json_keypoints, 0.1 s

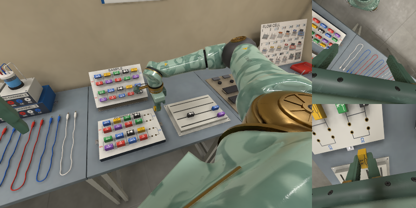R 425 -385 90, -4 -6 -100, 90 -43 -1, 16. L 340 76 414, 0 0 -100, 0 100 0, 110. Base. Head -44 46. Camera 94 -56 597, 50 -48 -72, -69 -72 0
{"right": {"points": [430.1, -377.2, 209.2, 408.9, -377.0, 89.8, 441.2, -392.4, 89.4]}, "left": {"points": [340.2, 76.2, 534.3, 340.2, 141.3, 414.4, 340.2, 11.3, 414.2]}, "base": [0.0, 0.0, 0.000], "head": [-0.764, 0.803]}

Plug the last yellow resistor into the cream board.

{"right": {"points": [460.8, -349.1, 196.8, 447.6, -352.3, 77.1, 465.7, -360.9, 77.1]}, "left": {"points": [340.1, 76.6, 534.4, 340.0, 141.6, 414.4, 340.1, 11.6, 414.4]}, "head": [-0.762, 0.802]}
